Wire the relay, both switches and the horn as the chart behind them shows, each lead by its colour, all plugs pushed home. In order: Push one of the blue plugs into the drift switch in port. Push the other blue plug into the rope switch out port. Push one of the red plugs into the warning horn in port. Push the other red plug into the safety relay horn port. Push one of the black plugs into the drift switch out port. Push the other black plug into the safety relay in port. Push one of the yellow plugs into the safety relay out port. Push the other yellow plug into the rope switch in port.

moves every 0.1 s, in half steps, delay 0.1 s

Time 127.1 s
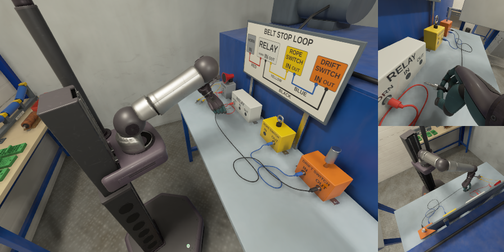C538 R534650469542590512528500404002t518534606i518557608m506545562r490543556l478542551e507560413

hold
hold
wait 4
R526506505499500504500
R549512511499502508500
R563516514498504510500
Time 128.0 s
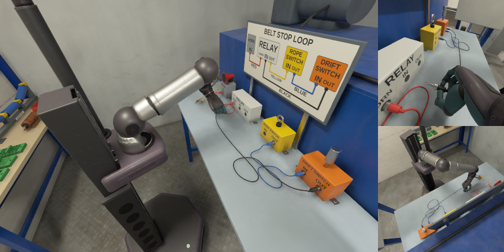C538 R535650469542590510524500403002t518534606i518557608m506545562r490543556l478542551e507561414

R555512512
R543506508499502504500
R533502506
R529498506
R528498505
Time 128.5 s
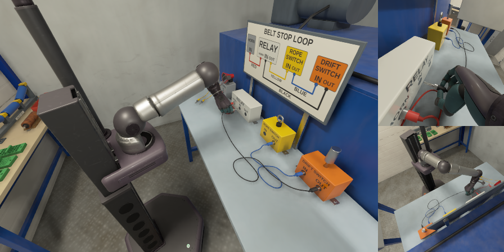C538 R546653472538592508522500402002t518534606i518557608m506545562r490543556l478542551e508567416

hold
hold
R502498498
hold
hold
R510498500t502510495i502491495
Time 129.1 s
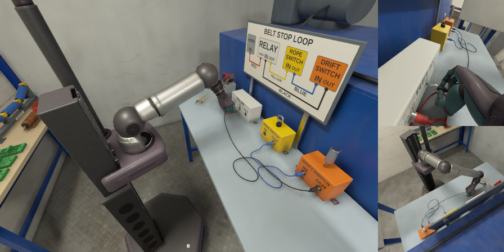C538 R549653473538592508522500402002t518534606i518557608m506545562r490543556l478542551e507568417

R520498502t502511494i502490494
R528498503t502512494i502489494
R534496504
R536496505t503515492i503486493
R536496505t503517491i503484491
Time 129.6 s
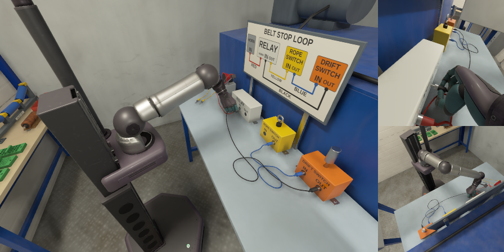C538 R553653473538592508522500402002t517535606i518557607m506545562r490543556l478542551e507569418

R538496503t504519489i504482489
R536496503t505522487i505480487
R530496502t505523485i505478484
Rt506524485
Ri505477483
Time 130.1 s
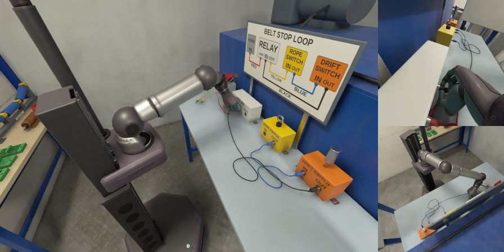C538 R556653475537592508522500403001t514536605i518557607m506545562r490543556l478542551e507571420

R525496499
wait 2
R513496498t504512494i503487493
R500498498t500501500i500499500
R498498498t500498500i500502500
R498498498t500496500i500504500
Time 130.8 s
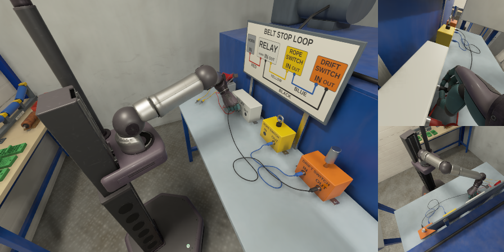C538 R556653475538592508522500402002t513535605i518558608m506545562r490543556l478542551e507571420

Rt501492501i499507499m500499503r500499502l500499501
R495496495t503491502i499508499m500499506r500497503l501497503
R483480493t503494501i499505500m500500507r500498506l500499504
R469464490t503499500m500500506r500499504l500499503
R450450484500498498500t502502500i500499501m500500505r500500503l500501504
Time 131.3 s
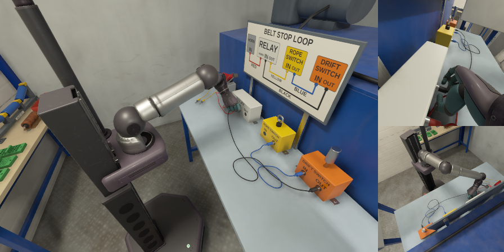C538 R555652474538592508522500402015t516526606i517567607m506544569r490540560l478540554e507570419

R435446480501496496500m500499504r500500502l501499504
R413446473501494494500m500499503r500500502l501499504
R402450469503494493500r500500502e495438464
R404456470504494491500m500500501r500500502e494446468
R420466473501494492500r500500502
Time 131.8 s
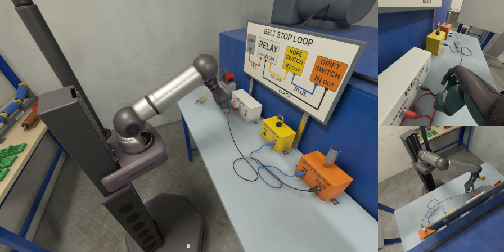C538 R540641470541590511525500403012t517528607i517566608m506543574r490540564l479539559e506558413

R449478480501496494500r500500502
R474488489
hold
hold
hold
B500501500
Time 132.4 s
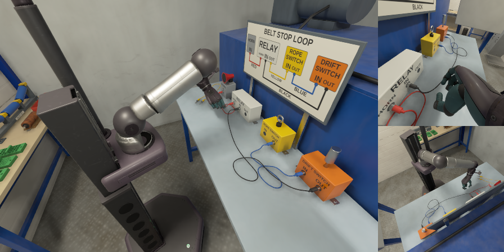C538 R532638468544589512527500404012t517528607i517566608m506543574r490540566l479539559e505552410

B503509500
B507522500
B512538500
B516550500
B518556500
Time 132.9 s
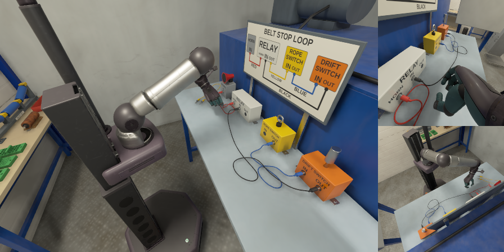C538 R529638477544589513527500404012t517528607i517566608m506543574r490540566l479539559e503552418

B518555500
B516549500
B513538500
B508524499
hold
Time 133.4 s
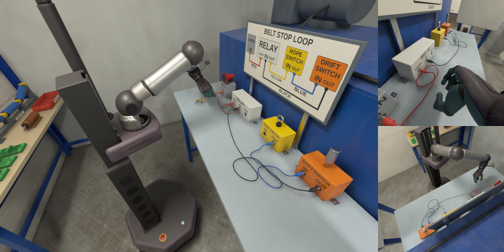C538 R522638503544589512527500404012t517528607i517566608m506543574r490540566l479539559e495552444

hold
R499498496
hold
hold
hold
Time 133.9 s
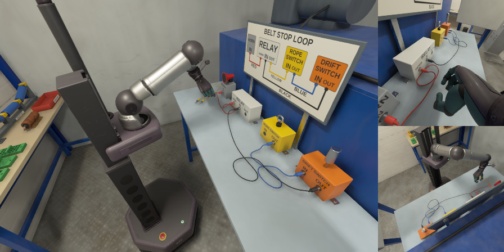C538 R522638503544589512527500404012t517528607i517566608m506543574r490540566l479539559e495552446

hold
hold
Re493492505
Re476470518
Re460452529
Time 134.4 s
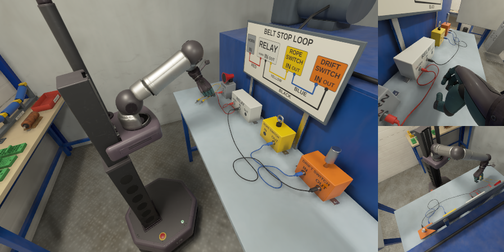C538 R522638504544589512527500404012t517528607i517566608m506543574r490540566l479539559e495552446

Re446440539
R498498498e439440542
Re435444543
Re435452545
Re433456544
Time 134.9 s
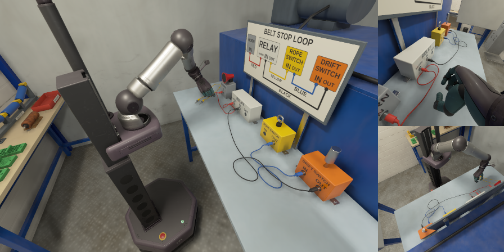C538 R522638504544589512527500404012t517528607i517566608m506543574r490540566l479539559e485541453

Re433462544
Re433468544
R498498498500498500500e435474541
R498498500500482502500e449474521
R497500504499464504500
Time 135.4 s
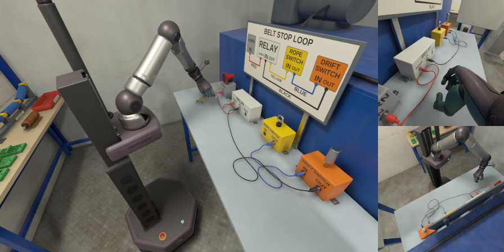C538 R522638504544589513528500404012t517528607i517566608m506543574r490540566l479539559e471533462

R495502505499440508500
R496502509500422510500
R493504513500408510500
R493504515500402512500
R491506517500400512500
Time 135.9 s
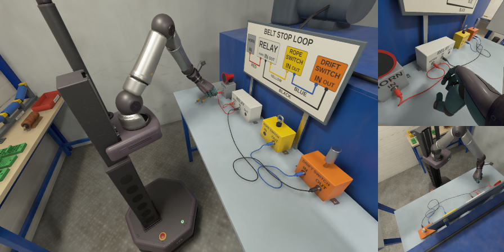C538 R521639507529591529568502426012t517528607i517566608m506543574r490540566l479539559e467526457

R493506517498402512500
R493506517500402510500
R492506519498402510500
R492506519497400507500
R492506521493400503500
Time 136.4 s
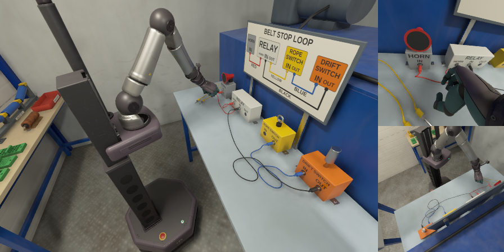C538 R518641511498593537599508486012t517528607i517566608m506543574r490540566l479539559e468521446

R494506523494400497500e518508489
R493506525493402495500e511512508
R492508523491402494500e508516522
R489508524491402494500e511522527
R489508524491402494500
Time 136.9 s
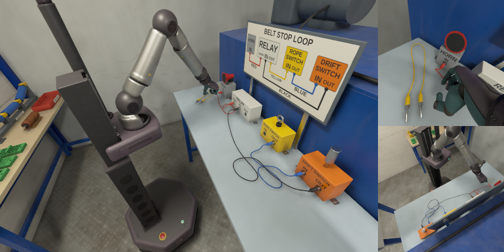C538 R516643516478595522585508552012t517528607i517566608m506543574r490540566l479539559e471522444

R489508526493402493500
R489508524493402493500
R487510524495402493500
R486510522499402494500
R486510522505402495500
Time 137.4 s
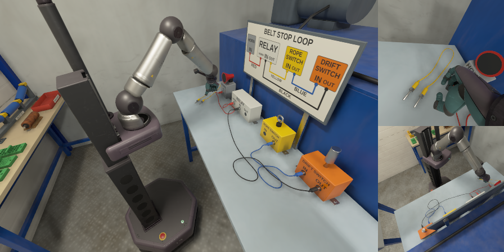C538 R513645520475597500533509594012t517528607i517566608m506543574r490540566l479539559e476529449

R486510522509402496500
R486510522511402496500e542570524
R486510522511402496500
R484510521511402496500
R484512519511402496500
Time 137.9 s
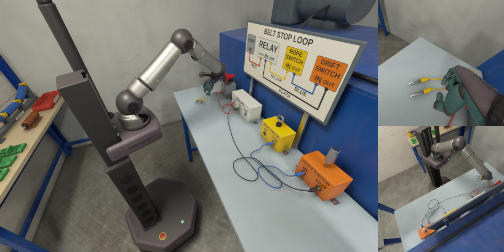C538 R511647525482598490466504594012t517528607i517566608m506543574r490540566l479539559e485541453

R485512517511406496500
R487510516509420498500
R490506512507438497500
R493502507504462499500
hold
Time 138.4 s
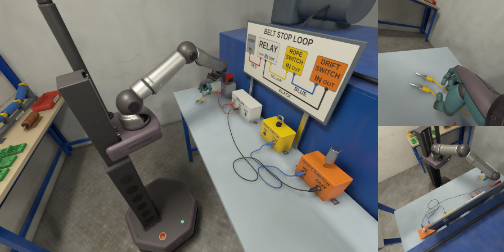C538 R509649529491599488420500560012t517528607i517566608m506543574r490540566l479539559e488555461

hold
R500498498500498500500
R500498498
hold
hold
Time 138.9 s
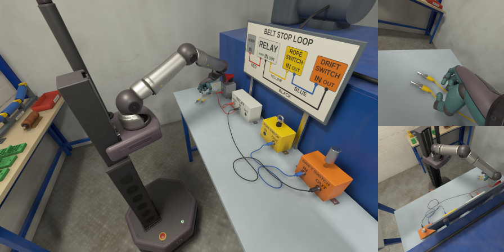C538 R509649529492599489417500556012t517528607i517566608m506543574r490540566l479539559e488558462

hold
hold
R501498496
hold
hold
R499498496
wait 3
R490514480505498505500
R483530462508498512500
R478542453510498514500
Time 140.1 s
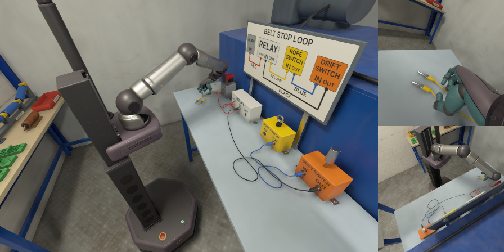C538 R508650528491599489417499556012t517528607i517566608m506543574r490540566l479539559e488557462

R483542462508498512500
R488540477
R494538487
R500530492
R506520491498500498500
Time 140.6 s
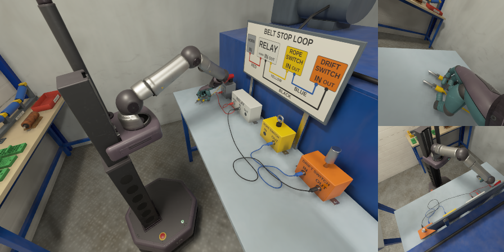C538 R505659522485599493417491554012t517528607i517566608m506543574r490540566l479539559e492560458

R510510492496500491500
R505510493490500486500
R503506496490500486500
hold
hold
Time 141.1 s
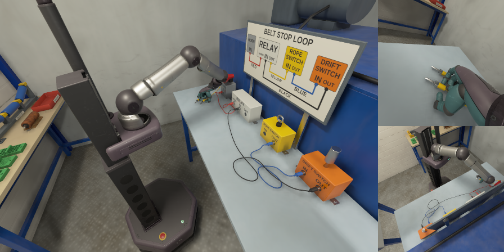C538 R507661521491599489416499555011t518529606i517566608m506543574r490540566l479539559e491560459

hold
Rt500504500i501495500
hold
Rt500504500
Rt500503500i500495500
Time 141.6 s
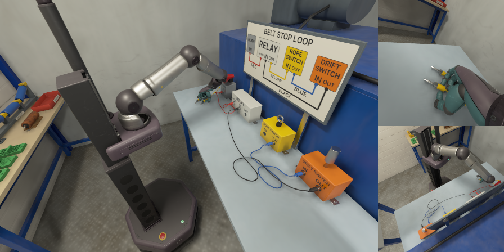C538 R507661521492599489416500555006t518531606i518562608m506543574r490540566l479539559e491560460

Ri500495500
Rt500502500i500495500
Rt500501499i500498499
Rt501507496i502493495m500500497r500500498l500501498
Rt502514492i503487491r500500497l501500497
Rt502515492i503486491m500500497
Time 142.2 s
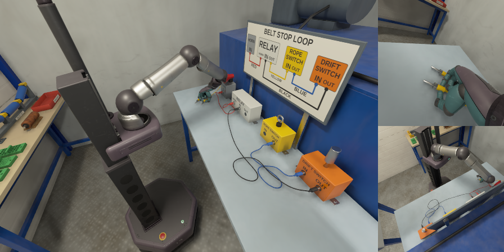C538 R507661521492599488416500555003t518533606i518558607m506543573r490540565l479539559e491560460

R498498498t502515492i503485492m500500497r500500497l501501498
R498496498t502515493m500500497r500500497l501500498
R498484498m500500497l500500498
R498470498m500500497r500500497l500500498e491482502
R501450494500502500500
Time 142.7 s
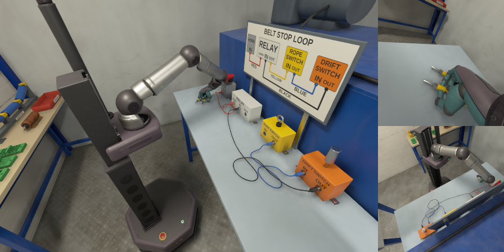C538 R507661521492599488416500555001t518535605i519557607m507543568r490540561l479540555e491559459

R504438489500508500500m500500497r500501497l500501498
R510440478498532502500
R517452463496558501500
R524466450493580503500m500501498r499501498l500501498
R527472442491590504500
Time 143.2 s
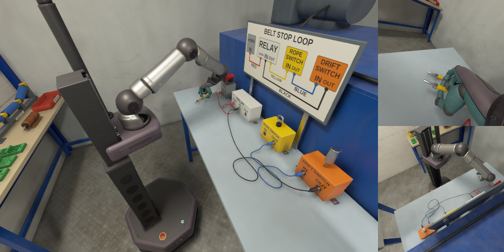C538 R508651519490599489424500565001t518535605i519557607m507543565r490541558l479540553e489550455

R530474438491596504500
R530476436491596504500m500501499r500502499e474426442
R531478435493598503500e467428449
R529478434493596503500e462434454
R529480434493596505500
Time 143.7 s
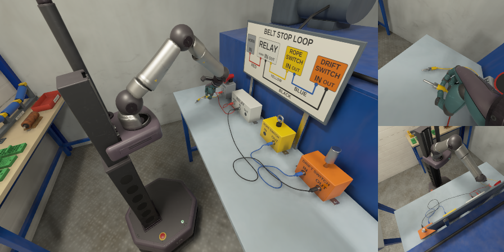C538 R514646507481598492479504598001t518535605i519557607m507545563r490543556l478541551e485534442

R529482434493596505500
R529486434497596506500
R529488434503598505500
R526492436507596505500
R526494436507594505500
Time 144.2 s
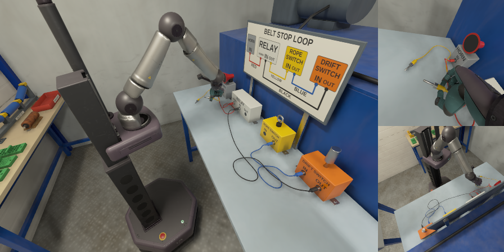C538 R519643495476597504545507589002t518535605i519557607m507545563r490543556l478541551e478523433

R521496445505578505500
R514498456504560503500
R507502465501546504500e523510419
R506502471502540502500e531522408
R509500471502542502500e531528408
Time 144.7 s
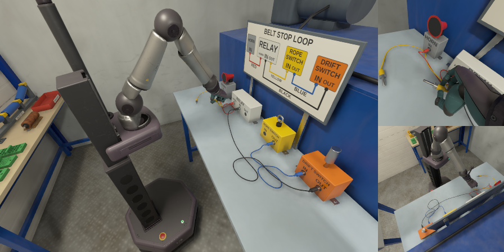C538 R524642485479596520584506555002t518535605i519557607m507545563r490543556l478541551e478521419

R515498464506556501500e530536404
R519500453506574501500e526536417
R521502443508588501500e520532437
R524504439506594499500e516526466
R522508439505596497500e518520493
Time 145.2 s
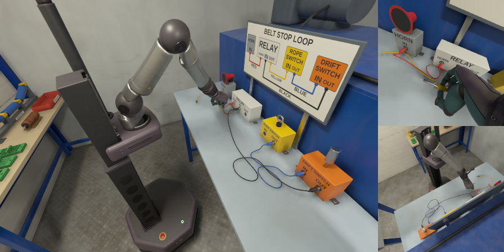C538 R527643478488595530598507516002t518535605i519557607m507545563r490543556l478541551e483527401

R522510439503598494500e521520516
R520516439501598492500e527522531
R519518441500598490500e533528543
R521520441500598490500
R521520443500598490500
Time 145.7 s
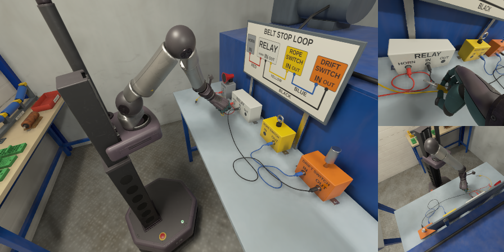C538 R533645466513594533587505451002t518535605i519557607m507545563r490543556l478541551e488531403

R521522443500596492500
R520520447500592492500
R517518454499578494500
R513514466499562494500
R506508479499538496500
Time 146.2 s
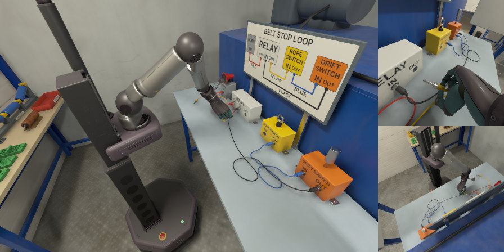C538 R538649454536592517540501408002t518535605i519557607m507545563r490543556l478541551e494539412

hold
hold
R500498498500502500500
hold
hold
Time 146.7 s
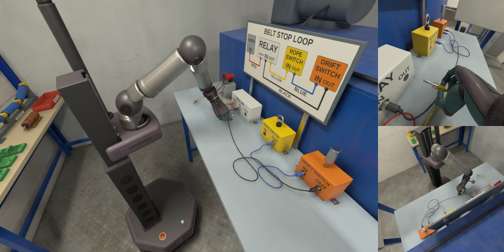C538 R539651452540591510524500403002t518535605i519557607m507545563r490543556l478541551e496541414

hold
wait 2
R512504502498500510500e509516494
R527508507496502522500
R543512510494504533500
R548512513493506535500
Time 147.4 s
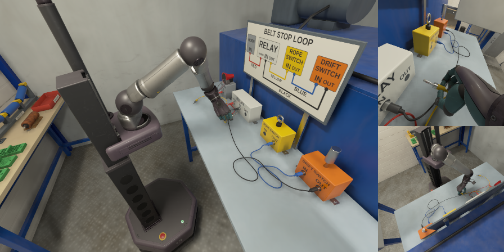C538 R541651452536593509524500403002t518535605i519557607m507545563r490543556l478541551e497543414

R543510512494504529500
R535508511497502518500
R527504507
R526502505
R526498505
